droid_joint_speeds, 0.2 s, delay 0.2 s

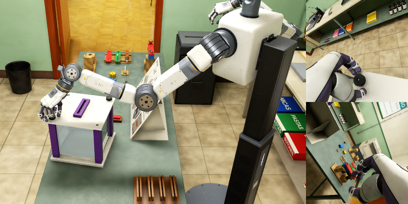R joints -20 64 43 127 91 -71 -43, 428 -380 424, 42 -10 -90, 52 84 15, 22, tips 15 28 124, 24 65 125, 6 66 125, -10 41 66, -21 39 59. L joints 34 33 28 66 -12 -81 34, 523 702 240, 1 -1 -100, -28 -96 1, 39, tips 15 -19 124, 24 -73 125, 6 -74 125, -10 -40 66, -21 -39 60. Torso joints 862. Base. Camera -586 1365 1134, 54 -64 -54, -75 -66 5

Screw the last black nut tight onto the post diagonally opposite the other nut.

[0.00, 0.00, 0.01, 0.01, 0.00, -0.01, 0.00, 0.77, 0.000, 0.000, 0.000, 0.000, 0.000, 0.000, 0.000, 0.000, 0.000, 0.000, 0.000, 0.000, 0.000, 0.000, 0.000, 0.63, 0.01, -0.09, -0.94, -0.61, -0.33, 1.27, 0.59, 0.000, 0.000, 0.000, 0.000, 0.000, 0.000, 0.000, 0.000, 0.000, 0.000, 0.000, 0.000, 0.000, 0.000, 0.000, 0.000, 0.000, 0.000, 0.00]
